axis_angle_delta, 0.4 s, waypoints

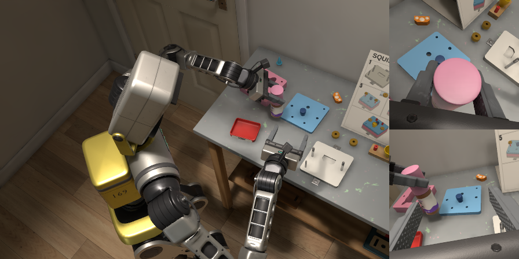R 487 -79 194, 69 69 -22, 69 -72 -6, 86. L 545 96 160, 69 -35 -63, -45 -89 0, 43. Base. Camera 100 -748 1409, 8 56 -82, 92 -35 -15

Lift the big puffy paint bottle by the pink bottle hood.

right position: 1.1 8.5 -4.9; rotation: 0.18 -0.38 0.91 11.1; gripper: 8.2
left position: 0.0 0.0 0.1; rotation: -0.45 0.25 -0.86 0.2; gripper: 3.2
base: 0.0 0.0 0.0
